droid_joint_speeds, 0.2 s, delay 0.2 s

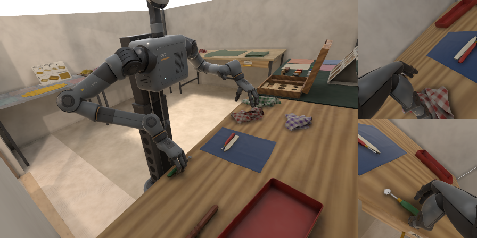R joints -40 61 -22 137 -6 -47 62, 327 -286 831, -2 0 -100, 100 -6 -2, 44, tips 17 16 123, 26 77 125, 6 77 125, -15 78 121. L joints -22 54 -8 141 31 -62 26, 418 271 924, 0 -1 -100, -97 24 0, 96, tips 17 13 122, 29 -106 123, 6 -107 125, -18 -107 121. Torso joints 705. Base. Camera 749 -716 1379, -58 66 -47, 78 61 -11

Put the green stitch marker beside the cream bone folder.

[0.02, -0.08, -0.05, -0.09, -0.11, 0.06, 0.00, 0.54, 0.000, 0.000, 0.000, 0.000, 0.000, 0.000, 0.000, 0.000, 0.000, 0.000, 0.000, 0.000, 0.01, 0.00, 0.00, 0.00, 0.00, 0.00, 0.00, 0.00, 0.000, 0.000, 0.000, 0.000, 0.000, 0.000, 0.000, 0.000, 0.000, 0.000, 0.000, 0.000, 0.000, 0.000, 0.000, 0.00]
